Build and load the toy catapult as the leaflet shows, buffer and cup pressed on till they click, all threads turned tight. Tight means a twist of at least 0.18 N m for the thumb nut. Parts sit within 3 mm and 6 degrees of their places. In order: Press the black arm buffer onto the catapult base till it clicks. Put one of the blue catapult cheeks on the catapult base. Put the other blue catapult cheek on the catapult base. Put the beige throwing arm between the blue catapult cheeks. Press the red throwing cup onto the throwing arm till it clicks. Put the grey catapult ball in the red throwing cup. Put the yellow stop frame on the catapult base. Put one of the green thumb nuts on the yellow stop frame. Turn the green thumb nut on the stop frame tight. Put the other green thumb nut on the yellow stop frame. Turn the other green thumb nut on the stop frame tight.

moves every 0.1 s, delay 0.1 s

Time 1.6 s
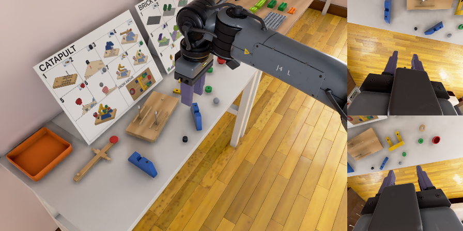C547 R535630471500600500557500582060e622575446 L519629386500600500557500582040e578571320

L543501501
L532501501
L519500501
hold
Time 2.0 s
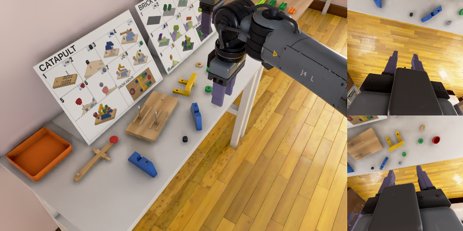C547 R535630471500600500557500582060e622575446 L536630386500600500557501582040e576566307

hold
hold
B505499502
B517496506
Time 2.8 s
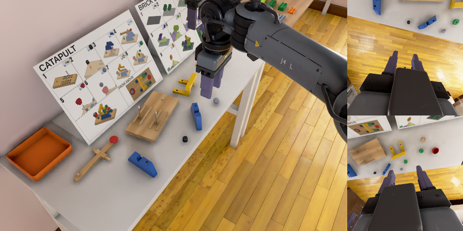C547 R521630479500600500553500585060e611575456 L526630395500600500553500585040e570566314

B543490517
R501501499 B531493513
B516496506
hold
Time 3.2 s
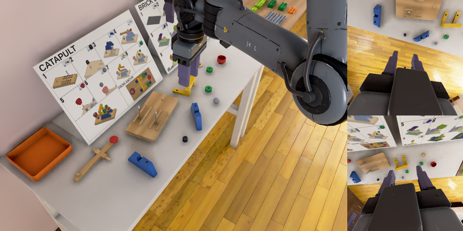C547 R504630489500600500549500587060e594575471 L513630405500600500549500587040e561566327

hold
hold
hold
hold
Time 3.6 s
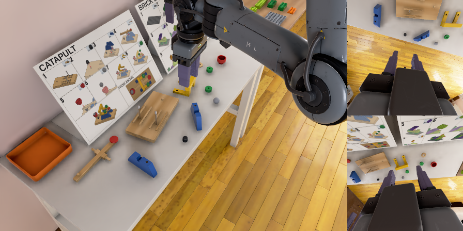C547 R505630488500600500549500587060e594575472 L514630404500600500549500587040e560566328

hold
hold
R500504500e500504500 L500504500e500504500
R500511500e500511500 L500511500e500511500
R500517500e500517500 L500517500e500517500
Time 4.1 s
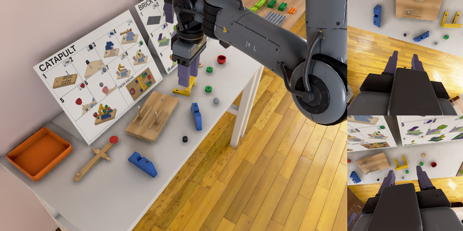C547 R505630489500600500549500587060e594576472 L514630404500600500549500587040e560567328

R500521500e500520500 L500521500e501520501
R500526500e500521500 L500526500e502521502
R500524500e500521500 L501524500e501521501
R500521500e500520500 L500521500e500520500
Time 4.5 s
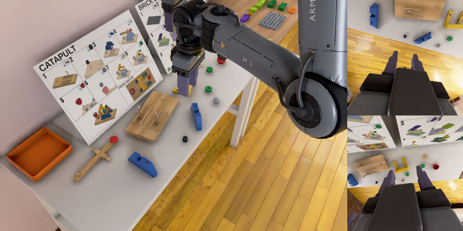C547 R505640489500600500549500587060e593584472 L514640404500600500549500587040e561575328

R500520500e500520500 L499520500e500520500
R500520500e500520500 L500520500e500520500
R500519500e500520500 L501519500e500520500
R500518500e500520500 L500518500e500520499
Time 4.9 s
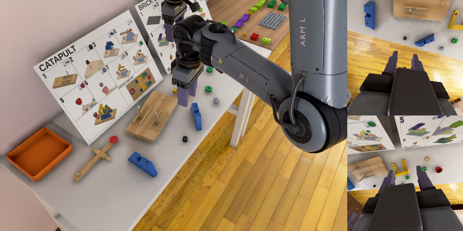C547 R505650489500600500549500587060e593593472 L514650404500600500549500587040e561584328

R500520500e500520500 L499520500e500520500
R500520500e500520500 L500520500e500520500
R500520500e500520500 L500519500e500520500
R500518500e500520500 L500518500e499520499
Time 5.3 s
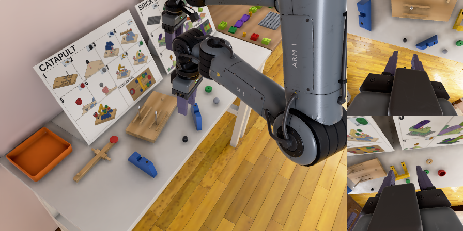C547 R505659489500600500549500587060e593602472 L514658404500600500549500587040e561593328

R500513500e500520500 L500513500e497520498
R500507500e500512500 L500507500e498512498
L500502500
hold
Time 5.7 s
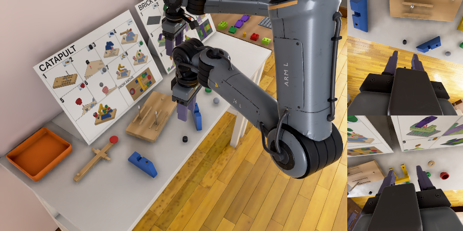C547 R505664489500600500549500587060e594610472 L514664404500600500549500587040e560601328

hold
hold
R501501501 L500503500500502500500
R509505509 L500513499500512500500
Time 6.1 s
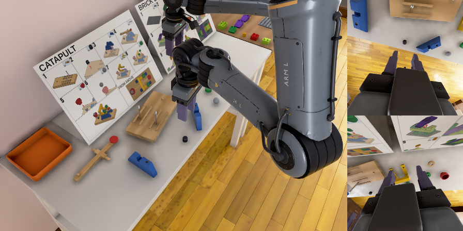C547 R505664489500600500549500587060e593610472 L514664404500600500550500587040e560601328

R517510518 L501524499500523500500
R525514525 L503534500500531500500
R527515528 L502539499500536500500
R523513524 L500534498501532500500
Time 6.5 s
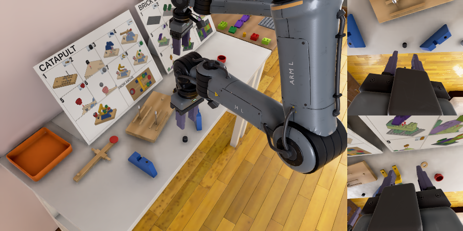C547 R513669497500600500549500587060e598610471 L514677404500600499579500562040e563601330

R517510519 L500525498501524500500
R509505510 L501513500500513500500
R503502503 L500504500
hold
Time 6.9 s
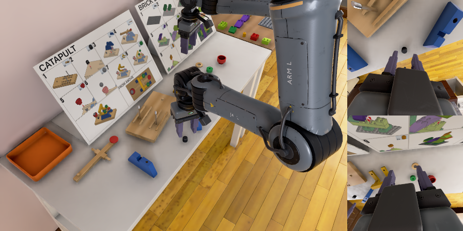C547 R519673504500600500549500587060e602610469 L515686403500600500594500535040e562602332

hold
hold
hold
L499510500
L498521501
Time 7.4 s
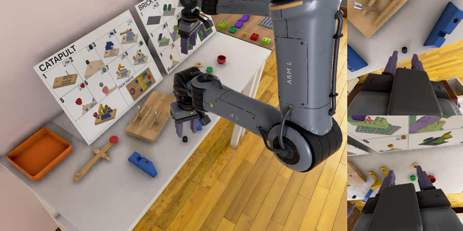C547 R519673504500600500549500587060e602610469 L514686403500600500594500535040e562602332

L498522501
L499518501500501500460
L500511500
hold
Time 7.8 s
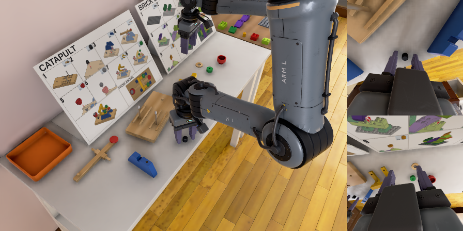C547 R519673504500600500549500587060e602610470 L514695404500600500594500535040e560604335

hold
hold
hold
hold
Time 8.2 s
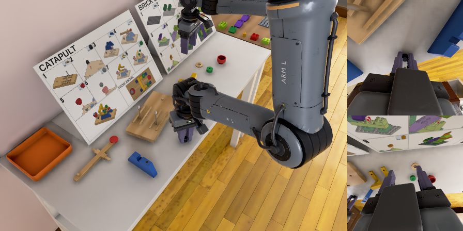C547 R519673504500600500549500587060e602610470 L514695404500600500594500535017e560604335

hold
L499486503
L496473509
L490472521
L485475534
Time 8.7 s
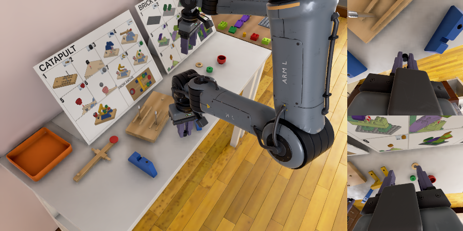C547 R519673504500600500549500587060e602610469 L513689405500600500594500534017e560603334

L482480541
L481486543
L480493543
L480499545501500500500
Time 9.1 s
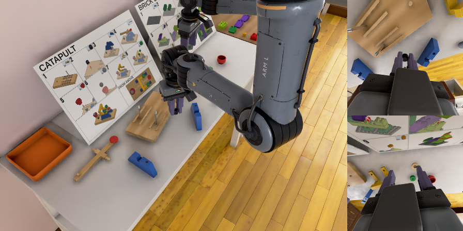C547 R519673504500600500549500587060e603610470 L505680422500600500594500535017e552608346

L481507544
L482513541
L484515534
L489513525
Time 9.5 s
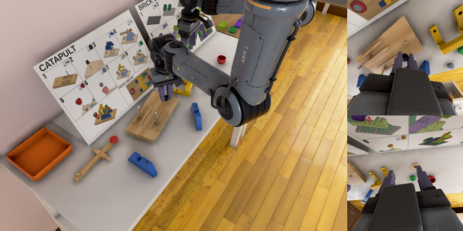C547 R519673504500600500549500587060e603610470 L497683441500600500594500535017e541610364

L495508513
hold
R500500499
hold
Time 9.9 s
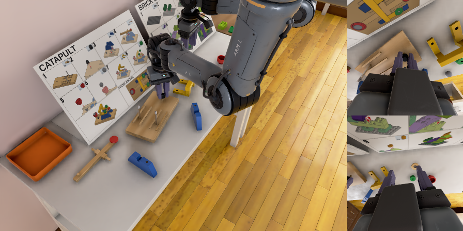C547 R519673504500600500549500587060e602610470 L494687448500600500594500535017e537610372

L499500500
L499504500
L499508499
L499509500
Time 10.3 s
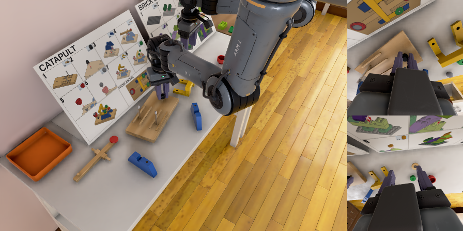C547 R519673504500600500549500587060e602610470 L493688448500600500594500535017e537609372

L499508500
L500507500
L500507500
L500507499
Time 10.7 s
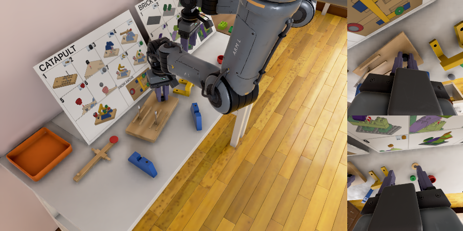C547 R519673504500600500549500587060e602610470 L493690448500600500594500535017e536609373

hold
L500504499
L500502499
L500499499
L500497500
L500497500
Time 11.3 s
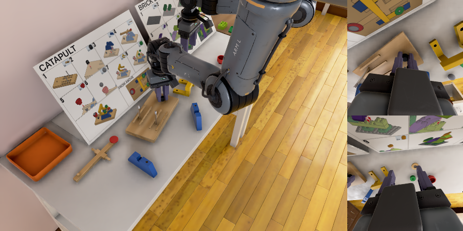C547 R519673504500600500549500587060e602610470 L493690448500600500594500535017e536609373

L500498500
hold
L500499500499500500500
hold
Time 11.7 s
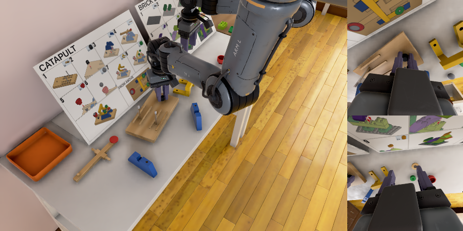C547 R519673504500600500549500587060e602610470 L493690448500600501594500535017e537609372

hold
L500501500
L500502500500500500515
hold
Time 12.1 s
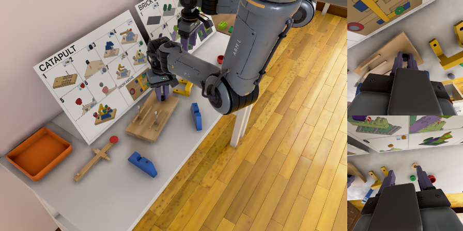C547 R519673504500600500549500587060e602610470 L493690448500600500594500535017e536609373

L500501500
hold
hold
L500500500
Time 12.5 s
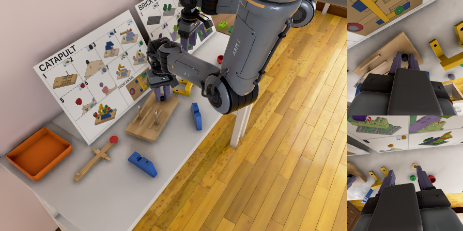C547 R519673504500600500549500587060e602610470 L493690448500600500594500535030e536609373

L500497499
L499485497500499500500
L498472492500498500508
L496469477500495500500
